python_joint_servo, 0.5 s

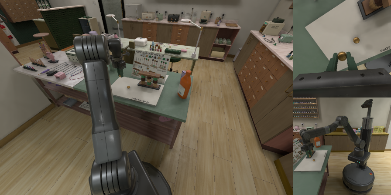R joints 19 50 47 0 83 -124, 657 -269 123, 0 1 -100, -96 -26 0, 24. Torso joints 236. Base. Head -32 43. Camera -97 -44 594, 62 -38 -68, -52 -85 0
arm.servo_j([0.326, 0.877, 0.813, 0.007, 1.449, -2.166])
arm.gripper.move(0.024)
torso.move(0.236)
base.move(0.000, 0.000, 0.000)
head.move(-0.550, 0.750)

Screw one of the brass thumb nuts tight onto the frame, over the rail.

arm.servo_j([0.494, 0.877, 0.683, 0.003, 1.583, -2.685])
arm.gripper.move(0.000)
head.move(-0.548, 0.751)
